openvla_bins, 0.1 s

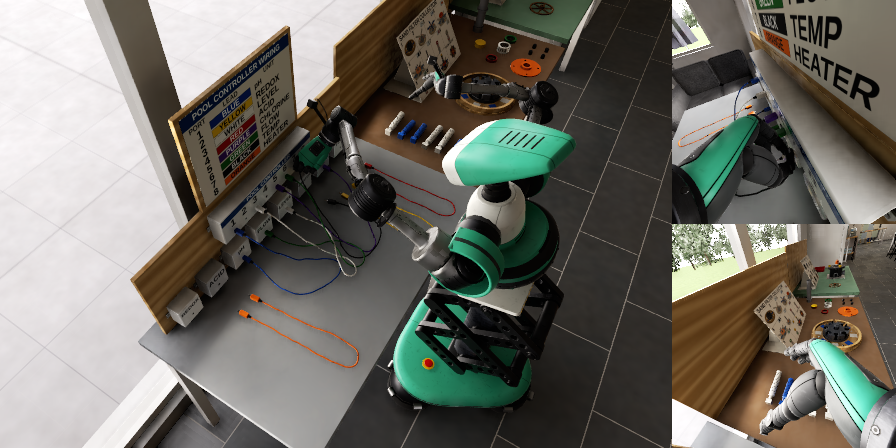R 291 -475 1739, -60 14 79, 52 -68 52, 96, tips 15 -12 123, 21 106 124, 4 106 125, -13 107 122, -28 104 102. L -115 -182 1583, -33 37 87, 59 -64 50, 2, tips 16 -35 124, 16 -58 125, 7 -45 62, -10 -44 55, -22 -42 50. Base. Camera 1353, 0 -61 -79

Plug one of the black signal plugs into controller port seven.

128 128 128 128 128 128 255 128 128 128 128 128 128 128 128 128 128 128 128 128 128 128 128 128 128 128 128 128 0 128 128 128 128 128 128 128 128 128 128 128 128 128 128 128 128 128 128
